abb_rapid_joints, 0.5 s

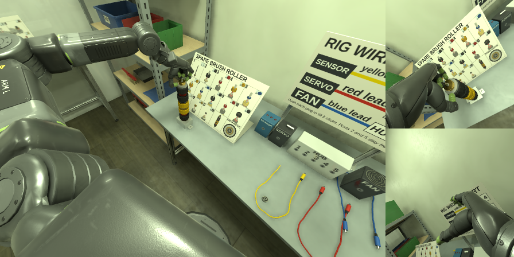R joints 153 25 145 128 112 96 85, 410 -297 438, 46 89 0, 82 -42 39, 96, tips 15 -12 123, 21 106 124, 4 106 125, -13 107 122, -28 104 102. L joints 116 73 -116 104 89 -51 14, 483 358 251, 0 0 -100, -95 31 0, 25, tips 17 -19 106, 16 -75 107, 7 -43 74, -10 -40 66, -21 -39 59. Torso joints 386. Base. Head 31 52. Camera 55 40 622, 53 32 -79, 52 -85 0
T_ROB_R: MoveAbsJ [152.7,24.8,144.7,128.4,111.9,95.9,85.0], vmax, fine, tool0;
T_ROB_R: g_MoveTo 96.0;
T_ROB_R: Set_thumb [15.0,-12.0,123.1];
T_ROB_R: Set_index [21.1,105.6,124.2];
T_ROB_R: Set_middle [4.0,106.2,125.3];
T_ROB_R: Set_ring [-12.5,106.7,121.6];
T_ROB_R: Set_little [-28.1,104.4,102.2];
T_ROB_L: MoveAbsJ [115.9,73.4,-115.9,103.9,88.8,-51.1,13.6], vmax, fine, tool0;
T_ROB_L: g_MoveTo 24.8;
T_ROB_L: Set_thumb [16.5,-19.2,106.3];
T_ROB_L: Set_index [16.3,-74.7,107.4];
T_ROB_L: Set_middle [6.6,-43.3,73.8];
T_ROB_L: Set_ring [-10.0,-39.9,65.7];
T_ROB_L: Set_little [-21.2,-39.2,59.4];
Set_torso [386.3];
Set_base [0.0,0.0,0.0];
Set_head [31.4,51.7];

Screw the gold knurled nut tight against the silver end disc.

T_ROB_R: MoveAbsJ [152.8,24.8,144.7,128.3,111.9,95.9,85.0], vmax, fine, tool0;
T_ROB_R: Set_thumb [14.9,-11.9,123.1];
T_ROB_L: MoveAbsJ [113.2,63.5,-113.2,111.2,61.9,-80.1,85.9], vmax, fine, tool0;
T_ROB_L: Set_thumb [16.4,-18.5,105.9];
T_ROB_L: Set_index [16.1,-75.2,107.5];
T_ROB_L: Set_middle [6.7,-43.7,73.3];
T_ROB_L: Set_ring [-10.0,-39.9,65.2];
T_ROB_L: Set_little [-20.9,-39.2,59.6];
Set_base [-0.1,0.1,0.0];
Set_head [31.6,51.6];
